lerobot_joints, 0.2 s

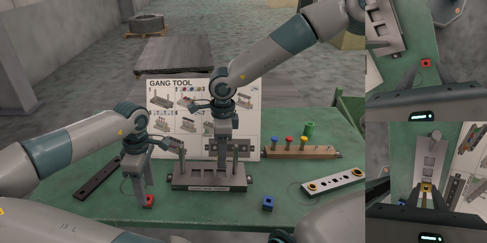R joints 141 -7 -128 99 -32 54 -3, 484 102 955, -1 0 -100, 94 -34 0, 36. L joints 131 64 -122 126 -73 86 -58, 455 352 923, 0 1 -100, -91 42 1, 63. Torso joints 561. Base. Camera -66 335 1485, 82 -18 -54, -25 -97 -7
{"right_j1.pos": 140.7, "right_j2.pos": -7.2, "right_j3.pos": -128.3, "right_j4.pos": 99.0, "right_j5.pos": -32.4, "right_j6.pos": 54.2, "right_j7.pos": -2.8, "right_grip.pos": 28, "left_j1.pos": 131.0, "left_j2.pos": 64.0, "left_j3.pos": -121.6, "left_j4.pos": 126.4, "left_j5.pos": -73.1, "left_j6.pos": 85.6, "left_j7.pos": -57.9, "left_grip.pos": 49, "t1.pos": 561.0, "forward.pos": 0.0, "left.pos": 0.0, "turn_left.pos": 0.0}

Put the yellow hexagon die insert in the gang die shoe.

{"right_j1.pos": 138.7, "right_j2.pos": -7.5, "right_j3.pos": -128.6, "right_j4.pos": 100.1, "right_j5.pos": -34.9, "right_j6.pos": 52.2, "right_j7.pos": -0.9, "right_grip.pos": 0, "left_j1.pos": 130.9, "left_j2.pos": 64.0, "left_j3.pos": -121.7, "left_j4.pos": 126.5, "left_j5.pos": -73.2, "left_j6.pos": 85.5, "left_j7.pos": -57.9, "left_grip.pos": 49, "t1.pos": 561.6, "forward.pos": -0.2, "left.pos": 0.0, "turn_left.pos": 0.0}
